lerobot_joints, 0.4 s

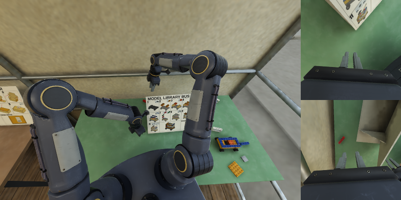R joints 7 39 9 77 -19 66 102, 556 -221 248, 1 16 -99, -100 7 0, 28. L joints -28 52 16 114 -47 40 14, 323 -40 122, 0 0 -100, -93 -37 0, 14. Torso joints 538. Base. Camera 44 -27 805, 58 -21 -79, -34 -94 0
{"right_j1.pos": 6.9, "right_j2.pos": 38.6, "right_j3.pos": 9.5, "right_j4.pos": 76.8, "right_j5.pos": -18.6, "right_j6.pos": 65.6, "right_j7.pos": 102.3, "right_grip.pos": 25, "left_j1.pos": -27.8, "left_j2.pos": 51.8, "left_j3.pos": 15.9, "left_j4.pos": 113.9, "left_j5.pos": -47.5, "left_j6.pos": 39.7, "left_j7.pos": 14.3, "left_grip.pos": 12, "t1.pos": 537.5, "forward.pos": 0.0, "left.pos": 0.0, "turn_left.pos": 0.0}

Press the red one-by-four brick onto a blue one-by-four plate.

{"right_j1.pos": 3.6, "right_j2.pos": 48.8, "right_j3.pos": 1.5, "right_j4.pos": 78.4, "right_j5.pos": -15.4, "right_j6.pos": 45.2, "right_j7.pos": 134.1, "right_grip.pos": 25, "left_j1.pos": -27.7, "left_j2.pos": 51.8, "left_j3.pos": 16.0, "left_j4.pos": 113.9, "left_j5.pos": -47.5, "left_j6.pos": 39.7, "left_j7.pos": 14.2, "left_grip.pos": 12, "t1.pos": 537.4, "forward.pos": 0.1, "left.pos": 0.0, "turn_left.pos": 0.0}
